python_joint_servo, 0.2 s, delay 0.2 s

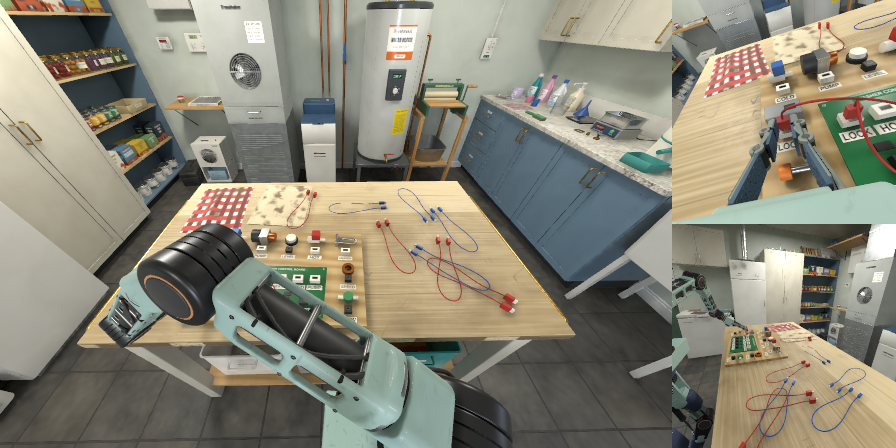R joints -67 61 14 78 -86 64 -50, 405 574 69, 83 2 -56, 2 -100 0, 21. Torso joints 416. Base. Camera 1 138 678, 74 5 -68, 6 -100 0
arm.servo_j([-1.174, 1.066, 0.241, 1.359, -1.493, 1.109, -0.875])
arm.gripper.move(0.021)
torso.move(0.416)
base.move(0.000, 0.000, 0.000)

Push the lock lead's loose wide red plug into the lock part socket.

arm.servo_j([-1.156, 1.082, 0.259, 1.349, -1.496, 1.099, -0.887])
arm.gripper.move(0.000)
